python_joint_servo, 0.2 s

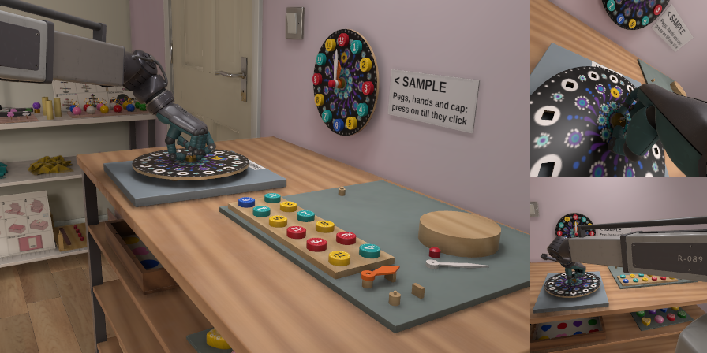R joints -35 80 186 -37 -71 81, 681 329 40, -1 0 -100, 81 -59 -1, 3, tips 14 30 104, 19 65 105, 7 32 70, -8 29 65, -17 31 57. Torso joints 705. Base. Camera 137 -738 350, 55 79 -27, 82 -57 2
arm.servo_j([-0.619, 1.400, 0.186, -0.639, -1.247, 1.411])
arm.gripper.move(0.003)
arm.move_thumb(0.014, 0.030, 0.104)
arm.move_index(0.019, 0.065, 0.105)
arm.move_middle(0.007, 0.032, 0.070)
arm.move_ring(-0.008, 0.029, 0.065)
arm.move_little(-0.017, 0.031, 0.057)
torso.move(0.705)
base.move(0.000, 0.000, 0.000)

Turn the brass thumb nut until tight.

arm.servo_j([-0.620, 1.399, 0.188, -0.645, -1.253, 1.416])
arm.gripper.move(0.000)
arm.move_thumb(0.022, 0.051, 0.093)
arm.move_index(0.022, 0.045, 0.092)
arm.move_ring(-0.009, 0.029, 0.064)
arm.move_little(-0.016, 0.031, 0.057)
